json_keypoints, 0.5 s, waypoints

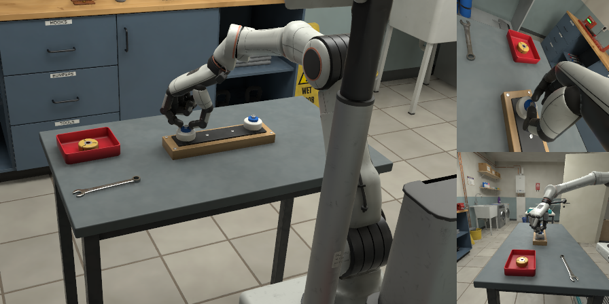R 687 130 68, 0 -2 -100, 62 78 -1, 3, tips 24 49 154, 25 85 157, 9 62 101, -14 58 90, -31 56 82. Camera -654 622 791, 79 -37 -49, -39 -92 6
{"arm": {"points": [686.9, 132.8, 188.2, 680.2, 121.4, 68.3, 694.6, 139.6, 68.0], "thumb": [24.4, 48.7, 154.4], "index": [25.2, 84.7, 156.7], "middle": [9.0, 61.8, 100.5], "ring": [-13.8, 58.3, 90.4], "little": [-30.9, 56.1, 82.0]}}

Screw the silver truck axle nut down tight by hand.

{"arm": {"points": [689.5, 133.3, 188.3, 687.3, 122.6, 68.4, 690.2, 142.7, 68.3], "thumb": [24.6, 51.6, 153.7], "index": [26.0, 79.4, 156.2], "middle": [9.0, 61.9, 105.4], "ring": [-13.7, 57.3, 93.0], "little": [-29.5, 55.7, 84.4]}}
